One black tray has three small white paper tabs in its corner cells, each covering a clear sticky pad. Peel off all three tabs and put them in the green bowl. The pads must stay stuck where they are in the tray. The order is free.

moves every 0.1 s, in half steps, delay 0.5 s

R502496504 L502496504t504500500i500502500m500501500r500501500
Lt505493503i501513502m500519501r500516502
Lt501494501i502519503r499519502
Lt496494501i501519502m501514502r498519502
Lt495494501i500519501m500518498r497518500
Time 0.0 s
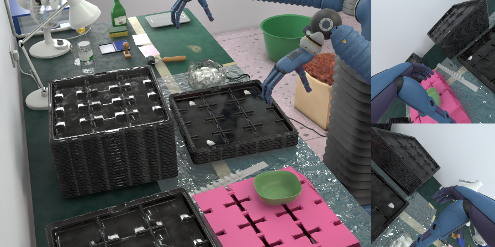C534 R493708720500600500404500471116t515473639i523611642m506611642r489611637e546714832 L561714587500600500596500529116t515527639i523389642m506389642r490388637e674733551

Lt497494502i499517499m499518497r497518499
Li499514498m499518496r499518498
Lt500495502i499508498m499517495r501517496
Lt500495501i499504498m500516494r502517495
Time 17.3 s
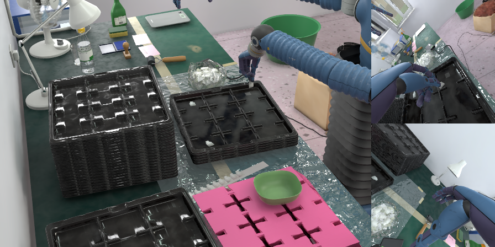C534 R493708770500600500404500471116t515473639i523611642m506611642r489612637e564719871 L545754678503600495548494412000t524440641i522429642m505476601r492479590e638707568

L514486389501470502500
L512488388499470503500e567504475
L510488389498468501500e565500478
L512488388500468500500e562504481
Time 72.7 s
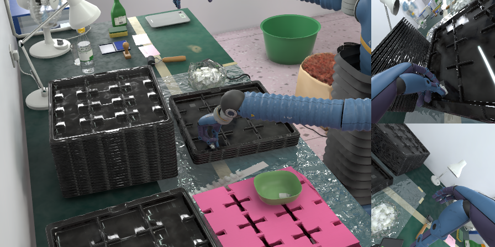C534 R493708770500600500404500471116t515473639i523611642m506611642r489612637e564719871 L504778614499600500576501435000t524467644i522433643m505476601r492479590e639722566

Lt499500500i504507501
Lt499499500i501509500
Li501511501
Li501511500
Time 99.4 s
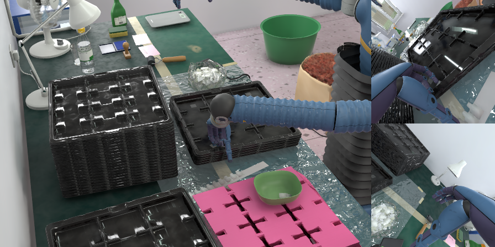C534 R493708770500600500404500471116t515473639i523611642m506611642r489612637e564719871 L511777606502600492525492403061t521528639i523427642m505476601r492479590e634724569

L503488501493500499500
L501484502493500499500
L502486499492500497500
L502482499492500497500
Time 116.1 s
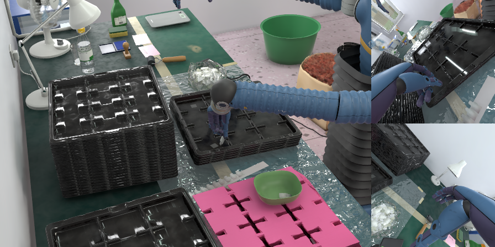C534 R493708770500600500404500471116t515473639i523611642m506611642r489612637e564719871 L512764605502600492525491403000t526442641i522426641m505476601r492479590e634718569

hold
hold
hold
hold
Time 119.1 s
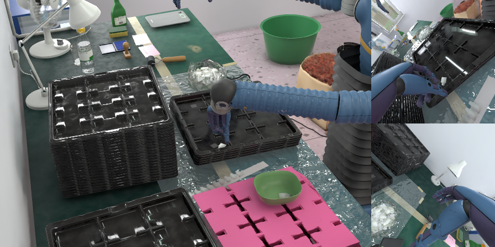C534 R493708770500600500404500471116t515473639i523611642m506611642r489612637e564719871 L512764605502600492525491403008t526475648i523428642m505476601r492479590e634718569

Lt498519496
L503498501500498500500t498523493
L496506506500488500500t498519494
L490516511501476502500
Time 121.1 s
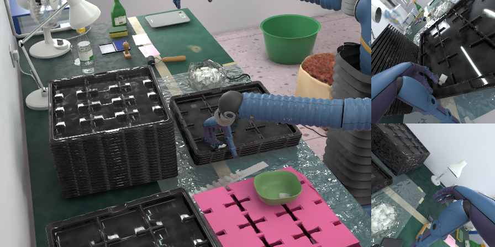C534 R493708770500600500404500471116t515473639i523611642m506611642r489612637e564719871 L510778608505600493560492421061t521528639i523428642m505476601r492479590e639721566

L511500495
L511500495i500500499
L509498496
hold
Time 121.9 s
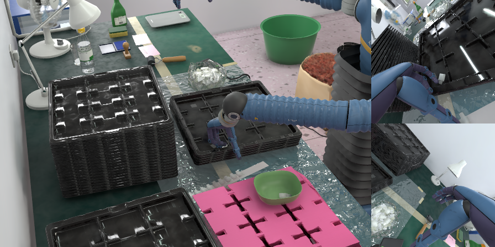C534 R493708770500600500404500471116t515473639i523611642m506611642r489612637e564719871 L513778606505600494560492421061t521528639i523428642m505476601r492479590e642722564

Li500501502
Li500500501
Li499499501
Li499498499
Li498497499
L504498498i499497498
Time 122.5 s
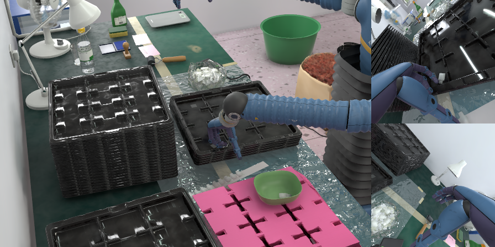C534 R493708770500600500404500471116t515473639i523611642m506611642r489612637e564719871 L513778606505600494560492421061t521528639i524429642m505476601r492479590e642722564

L503498497i500497498
L505496498i501498499
L508496499i501501501
L509496500
L507496501i500503501
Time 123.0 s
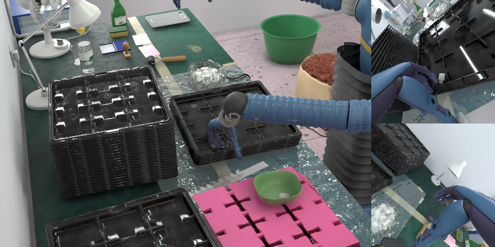C534 R493708770500600500404500471116t515473639i523611642m506611642r489612637e564719871 L514778606505600494560492420061t521528639i522427642m505476601r492479590e642722564

L507498501i500503501
L508498499i501504502
L506498499
Li501501501
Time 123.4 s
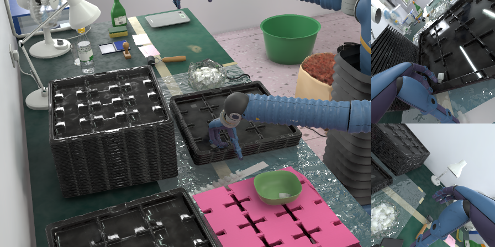C534 R493708770500600500404500471116t515473639i523611642m506611642r489612637e564719871 L515778606505600493560492420062t521528639i523426642m505476601r492479590e643722563

Li500499499
Li500496498
Li499492498
Li499492498
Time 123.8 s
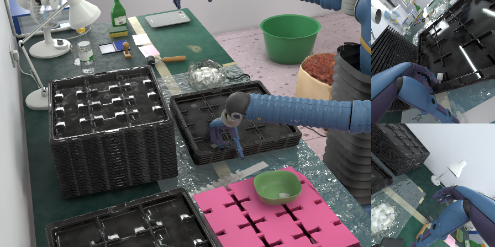C534 R493708770500600500404500471116t515473639i523611642m506611642r489612637e564719871 L515778606505600494560492421060t521528639i523430643m505476601r492479590e644722563

Li498492499
Li499497500
Li500504502
Li502508503
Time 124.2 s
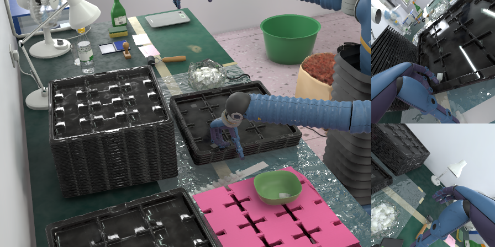C534 R493708770500600500404500471116t515473639i523611642m506611642r489612637e564719871 L516778606505600494560492421061t521528639i523428641m505476601r492479590e644722563

Li503508502
Li503509502
Li501508500
Li500505499
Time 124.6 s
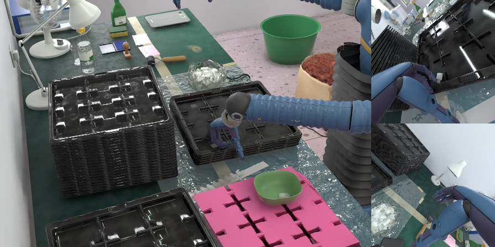C534 R493708770500600500404500471116t515473639i523611642m506611642r489612637e564719871 L516778606505600494560492420064t521528639i522422641m505476601r492479590e644722563

Li497499498
Li496491498
L502494499i495491498
L502490499i495490498
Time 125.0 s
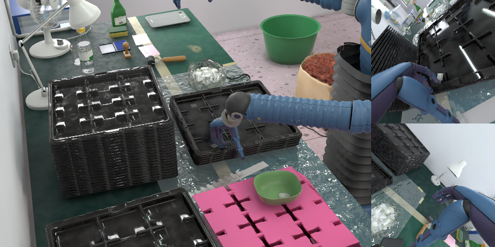C534 R493708770500600500404500471116t515473639i523611642m506611642r489612637e564719871 L515778606505600494560492420059t521528638i525433644m505476601r492479590e644722563

L496488500i499495500
L491492500i503501501e483496510
L489496500i504505502
L491500500
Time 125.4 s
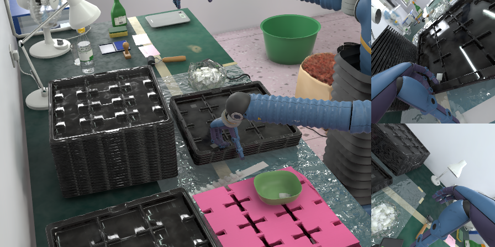C534 R493708770500600500404500471116t515473639i523611642m506611642r489612637e564719871 L516778606505600494560492420061t521528639i521427641m505476601r492479590e644722563

L496502500
L500502500
L502500499
L504500500i501501500
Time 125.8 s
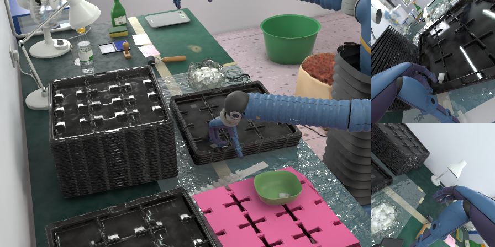C534 R493708770500600500404500471116t515473639i523611642m506611642r489612637e564719871 L514777606505600493560492420062t521528639i522425642m505476601r492479590e642721564

L507500501
L509498500
L509498500i501500501
L509498500
L509498500i500499501
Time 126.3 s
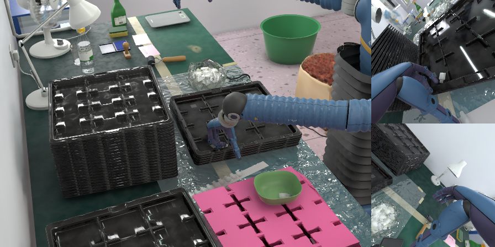C534 R493708770500600500404500471116t515473639i523611642m506611642r489612637e564719871 L513778606505600494560492420061t521528639i523428642m505476601r492479590e642721564

L509498500i499498501
L507498501i498497500
L507498501
L504496500i499497499
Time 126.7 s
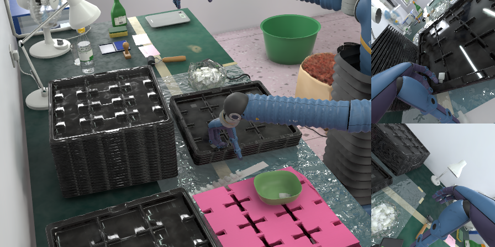C534 R493708770500600500404500471116t515473639i523611642m506611642r489612637e564719871 L514778606505600494560492420060t521528639i524429642m505476601r492479590e643721564

L503492501i501498499
L500490500i502499499
L498486501i502501500
Li500502501
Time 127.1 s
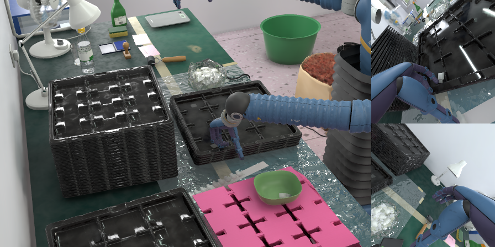C534 R493708770500600500404500471116t515473639i523611642m506611642r489612637e564719871 L515778606505600494560492420061t521528639i522428643m505476601r492479590e644721563

hold
hold
hold
hold
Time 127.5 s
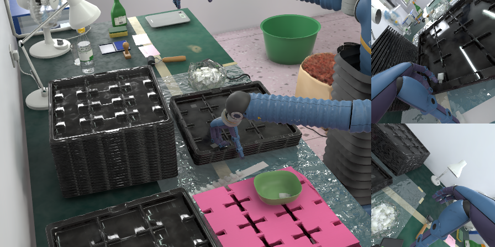C534 R493708770500600500404500471116t515473639i523611642m506611642r489612637e564719871 L515777606505600493560492420062t521528639i523426641m505476601r492479590e644721563

L500494509500512500500
L499492518500524500500
L498494521500530500500e469506518
L497496517500530500500e465506520
L497498517500530500500e468508521
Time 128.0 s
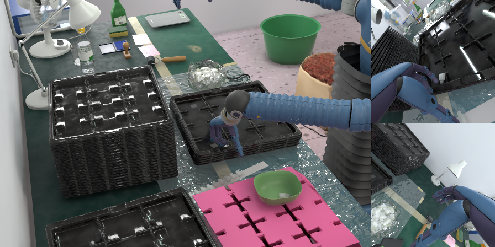C534 R493708770500600500404500471116t515473639i523611642m506611642r489612637e564719871 L515777606505600493560492420061t521528639i523428642m505476601r492479590e644721563

L497498517500530500500
L499498518500526500500
L501504517500518500500
L500500511500510500500
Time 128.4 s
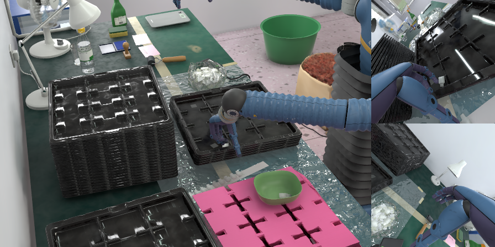C534 R493708770500600500404500471116t515473639i523611642m506611642r489612637e564719871 L514776609504600493546492412061t521528639i523428642m505476601r492479590e639722566

hold
L502496499
hold
hold
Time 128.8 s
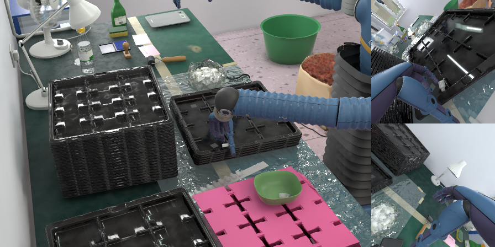C534 R493708770500600500404500471116t515473639i523611642m506611642r489612637e564719871 L513776613502600492527492404061t521528639i523428642m505476601r492479590e635723569

hold
hold
hold
hold
L504496498
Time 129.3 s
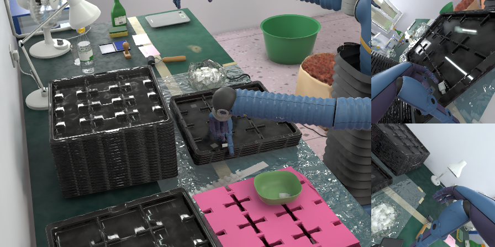C534 R493708770500600500404500471116t515473639i523611642m506611642r489612637e564719871 L513777614502600492525492403061t521528639i523428642m505476601r492479590e634723569

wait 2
L502496499
hold
L502498499
L502502499
L502504499
L503504501
L503502501
hold
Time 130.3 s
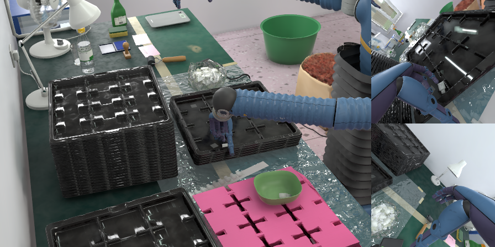C534 R493708770500600500404500471116t515473639i523611642m506611642r489612637e564719871 L513777614502600492525492403061t521528639i523428642m505476601r492479590e634723569

L504500498i501500500
L503500497
L504500494
L504498494
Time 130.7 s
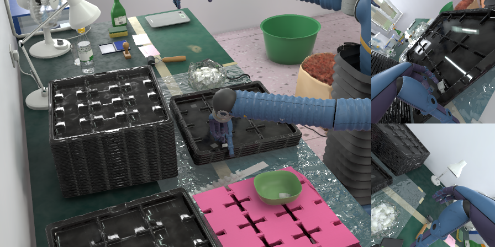C534 R493708770500600500404500471116t515473639i523611642m506611642r489612637e564719871 L513778614502600492525492403061t521528639i523428642m505476601r492479590e634724569

L504498494
L504498494i499500500
L504500494
L504498494i498500500
L504498494
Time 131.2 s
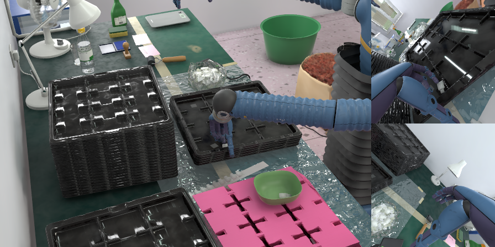C534 R493708770500600500404500471116t515473639i523611642m506611642r489612637e564719871 L513778613502600492525492403061t521528639i524428642m505476601r492479590e634724569

L503498492
L503498492i501501501
Li502502501
Li503502501
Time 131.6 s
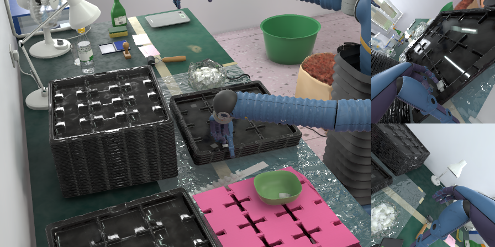C534 R493708770500600500404500471116t515473639i523611642m506611642r489612637e564719871 L514778612502600492525492403061t521528639i523427642m505476601r492479590e635724569

Li503502500
Li502500500
Li500498499
Li498496499
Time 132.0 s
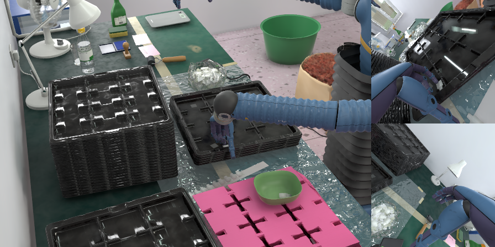C534 R493708770500600500404500471116t515473639i523611642m506611642r489612637e564719871 L514778611502600492525492403061t521528639i522428642m505476601r492479590e635724568

Li496494499
Li495494500
Li495495500
Li498498502
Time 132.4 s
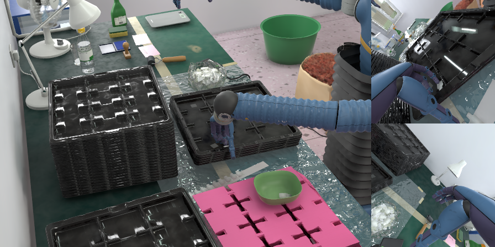C534 R493708770500600500404500471116t515473639i523611642m506611642r489612637e564719871 L514778611502600492525492403060t521528639i525430642m505476601r492479590e635724568

Li503502503
Li505507503
Li505509501
Li504509499
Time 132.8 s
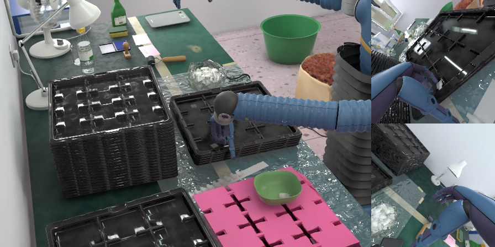C534 R493708770500600500404500471116t515473639i523611642m506611642r489612637e564719871 L514778611502600492525492403062t521528639i520425641m505476601r492479590e635724568

Li503505497
Li502496498
Li498492498
Li496489499
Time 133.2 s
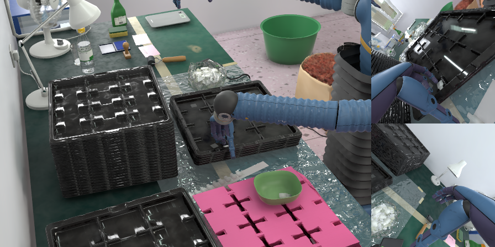C534 R493708770500600500404500471116t515473639i523611642m506611642r489612637e564719871 L514778611502600492525492403061t521528639i523428644m505476601r492479590e635724568

Li495488500
Li498497501
Li500504502
Li502508503
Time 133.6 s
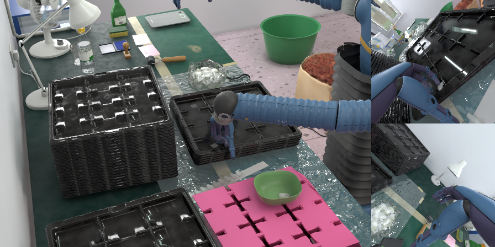C534 R493708770500600500404500471116t515473639i523611642m506611642r489612637e564719871 L514778611502600492525492403058t521528639i526433641m505476601r492479590e635724568

Li503509502
L505498498i503509501
L507500497
L508498494i500500499
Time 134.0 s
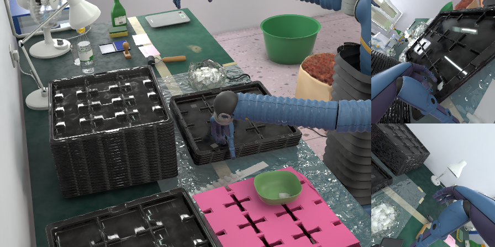C534 R493708770500600500404500471116t515473639i523611642m506611642r489612637e564719871 L514778611502600492525492403063t521528639i522422641m505476601r492479590e635724568

L508498494i497492498
L507498495i496491498
L504496494i495492498
L504494494i496491499
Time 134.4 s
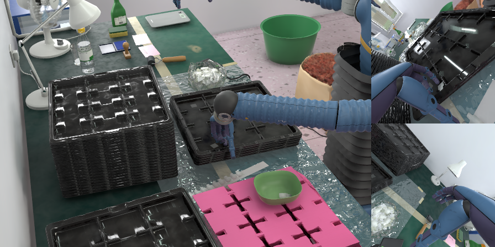C534 R493708770500600500404500471116t515473639i523611642m506611642r489612637e564719871 L514778611502600492525492403058t521528639i525434643m505476601r492479590e636724568

L504494494i500498500e493496503
L504494494i503502502
L505494491i503505502
L504492494i502504501
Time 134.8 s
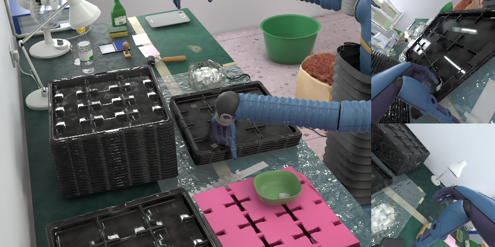C534 R493708770500600500404500471116t515473639i523611642m506611642r489612637e564719871 L515778610502600492525492403061t521528639i522427641m505476601r492479590e637724567

L504494494
L504496494
L504496494
L504496494
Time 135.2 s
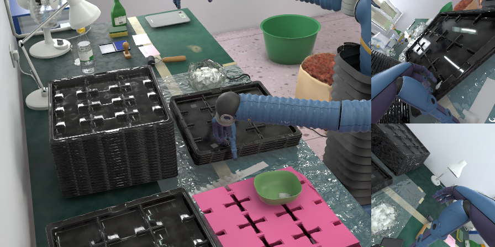C534 R493708770500600500404500471116t515473639i523611642m506611642r489612637e564719871 L516778608502600492525492403062t521528639i522425642m505476601r492479590e637723567

L504496494
L504496494
hold
L503494497
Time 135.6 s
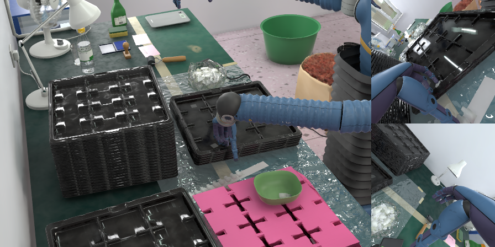C534 R493708770500600500404500471116t515473639i523611642m506611642r489612637e564719871 L516777607502600492525492403061t521528639i523428642m505476601r492479590e638723567

L503494497
L503492497
L503492497497500499500
L502490499492500497500
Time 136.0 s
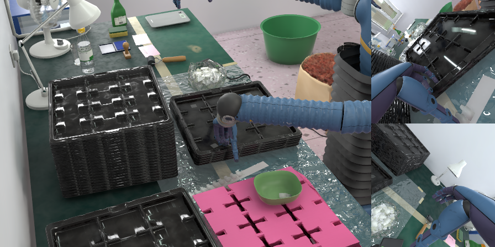C534 R493708770500600500404500471116t515473639i523611642m506611642r489612637e564719871 L516777605502600492525492403061t521528639i523428642m505476601r492479590e638723566

L501490502486500498500i500501500
L502488504481500497500i500502500
L502486504481500496500i500503499
L502488504482500495500i500504499
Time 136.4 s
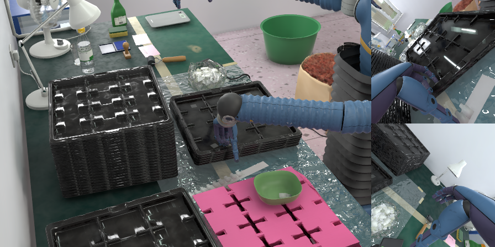C534 R493708770500600500404500471116t515473639i523611642m506611642r489612637e564719871 L517776605502600492525492403061t521528639i523427642m505476601r492479590e638723566

L502490504482500495500i500504499e475480518
L501490502482500495500e479476518
L501490502483500497500i499503500
Li499502500
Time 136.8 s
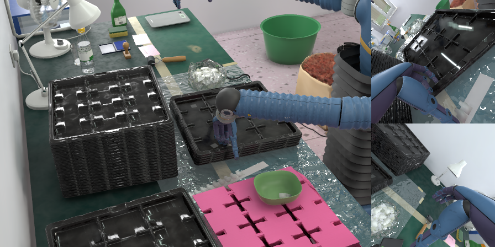C534 R493708770500600500404500471116t515473639i523611642m506611642r489612637e564719871 L517775605504598481525481405061t521528639i523427642m505476601r492479590e636719568

L504498498i499501500
hold
Li500501500
Li500501500
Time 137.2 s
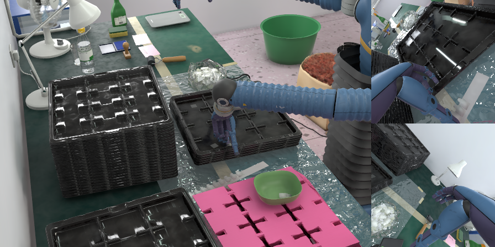C534 R493708770500600500404500471116t515473639i523611642m506611642r489612637e564719871 L516773605508595469524468408060t521528639i523428642m505476601r492479590e633714570

Li501501500
hold
Li501501500
hold
hold
